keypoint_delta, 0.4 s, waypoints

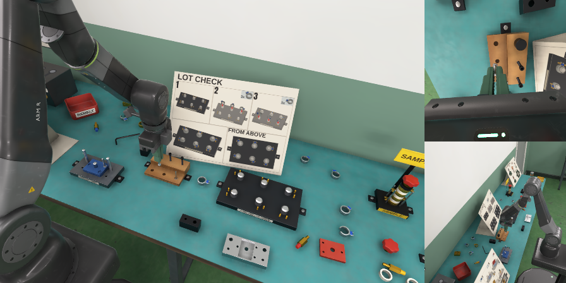R -136 618 589, 0 100 0, 35 0 94, 4. Base. Camera 716, 4 68 73, 100 -5 0

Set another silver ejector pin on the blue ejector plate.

R422469495501499504498499496 B500500500
